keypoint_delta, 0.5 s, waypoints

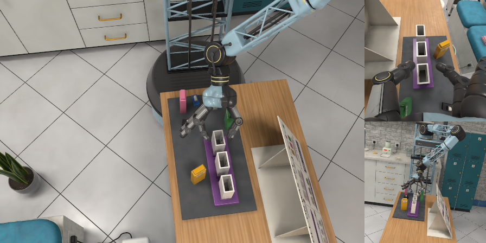R 117 1067 484, 1 68 -73, -100 -1 -1, 50, tips 0 -37 176, 30 125 157, 0 36 178, -30 124 158. Camera 1229, -1 89 45, 100 1 0

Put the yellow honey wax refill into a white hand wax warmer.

R512427450420507495449508543t500505499i500499500m500493499r500501499
